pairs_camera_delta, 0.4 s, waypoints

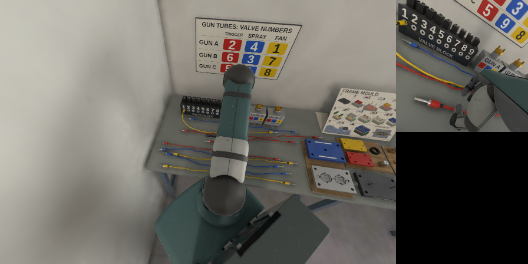R 131 43 1078, -16 51 84, 41 -74 53, 12, tips 17 28 106, 17 66 108, 6 43 74. Base. Head -37 55. Camera 953, 0 -57 -82

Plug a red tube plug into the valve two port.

position x=-40 y=+19 z=+30 rotation rx=+0.8 ry=-2.6 rz=-4.0 grip=+1 thumb thumb_x=+0 thumb_y=+0 thumb_z=+0 index index_x=+0 index_y=+0 index_z=+0 middle middle_x=+0 middle_y=+1 middle_z=-1 | base forward=+0 left=+0 turn_left=+0.0
